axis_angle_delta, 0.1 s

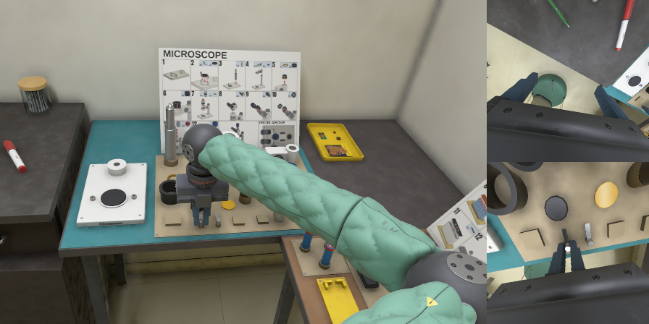R 772 -301 25, 0 -1 -100, 24 -97 1, 11. L 671 237 255, 0 0 -100, 50 -87 0, 110. Camera 117 -381 680, 81 0 -59, 7 -99 10

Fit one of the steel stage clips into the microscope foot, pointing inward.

right position: 0.0 0.1 0.2; rotation: 0.91 0.35 0.22 0.3; gripper: 0.7
left position: 0.0 0.0 0.0
